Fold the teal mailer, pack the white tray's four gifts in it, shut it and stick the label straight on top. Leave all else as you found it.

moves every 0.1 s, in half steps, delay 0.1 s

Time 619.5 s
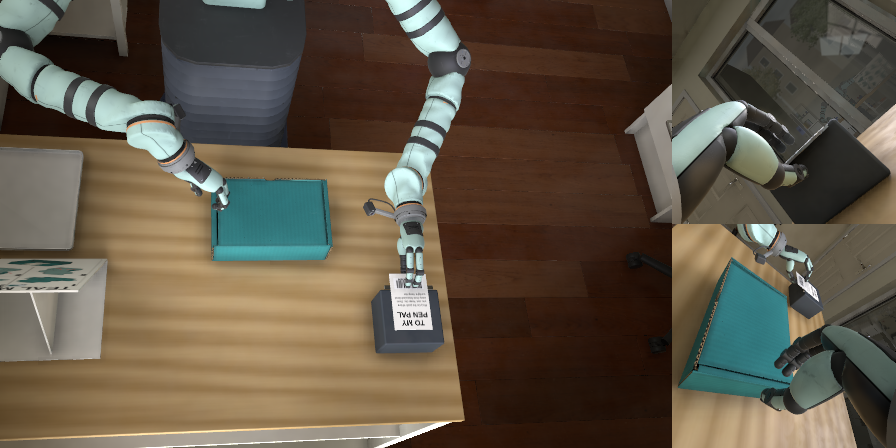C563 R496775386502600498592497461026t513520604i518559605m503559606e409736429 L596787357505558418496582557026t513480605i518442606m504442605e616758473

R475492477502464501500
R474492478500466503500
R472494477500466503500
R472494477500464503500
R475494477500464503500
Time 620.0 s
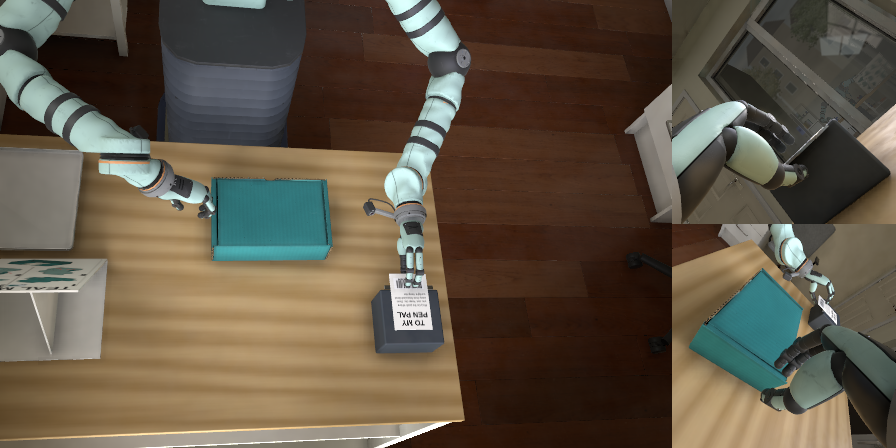C563 R489774379501600500600499495026t513520604i518559605m503559606e411735427 L596787357505558418496582557026t513480605i518442606m504442605e616758473

R483494486502476501500
R493496496
hold
hold
hold
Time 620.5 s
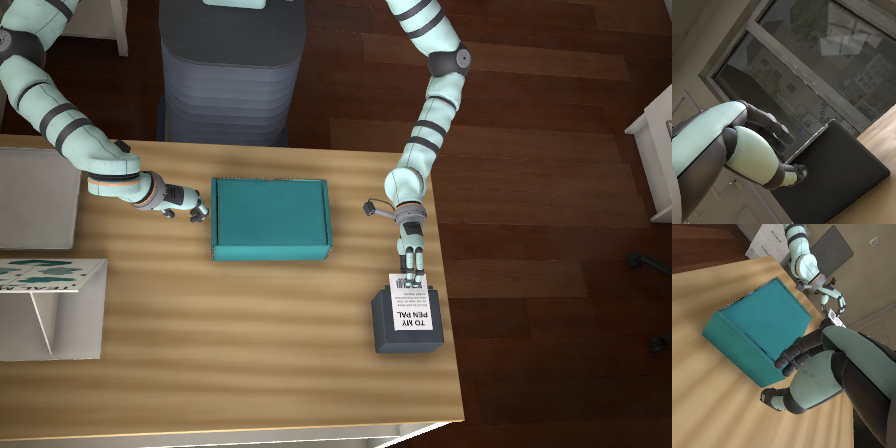C563 R486773376501600501600499509026t513520604i518559605m503559606e414734425 L596787357505558418496582557026t513480605i518442606m504442605e616758473

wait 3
L500494503
hold
hold
Lt500498500i500503500m500501500
Lt500495500i500507500m500505500
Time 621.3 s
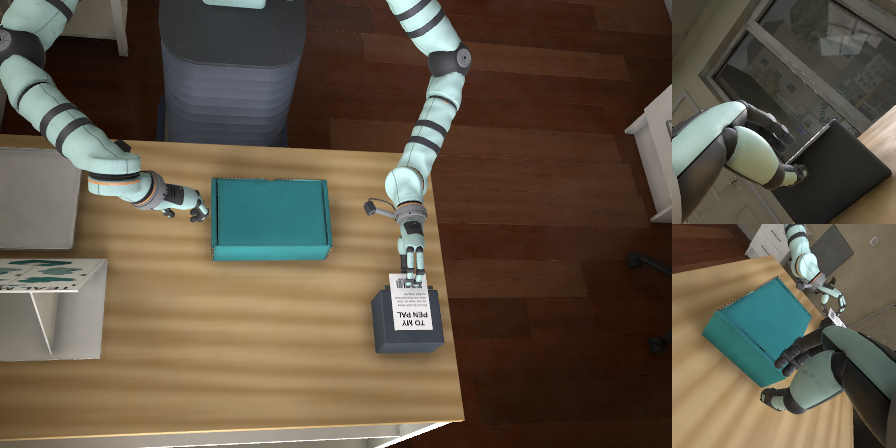C563 R486773376501600501600499509026t513520604i518559605m503559606e414734425 L597787357505558418496582557026t513480605i518442606m504442605e617758473

Lt500495500m500505500
Lt500495500i500507500m500505500
Lt500495500i500507500m500506500
Lt500495500i500507500m500505500
Lt500495500i500507499m500506500
